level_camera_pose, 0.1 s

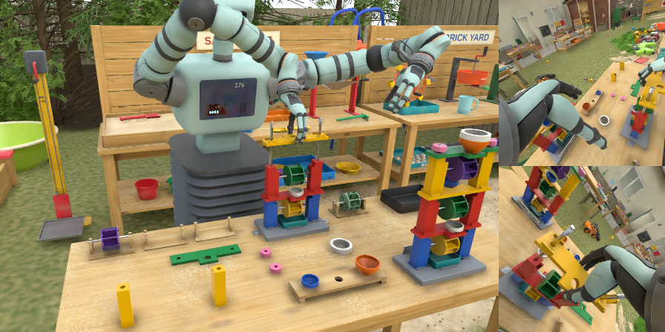R 128 308 1016, -7 100 -1, 31 1 -95, 51, tips 13 7 105, 18 71 105, 3 71 105. L 373 212 1000, -49 87 10, 21 0 98, 81, tips 13 10 103, 18 -89 104, 3 -90 105. Base. Camera 594, 0 37 93, 100 -1 0
R532577504493600499531501405051t500500500i500500500m500500500 L593553500451587510521500598081t500500500i500500500m500500500 B500500500

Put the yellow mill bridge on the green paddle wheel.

R532585504493600499531501405036t501514499i500492500m500495499
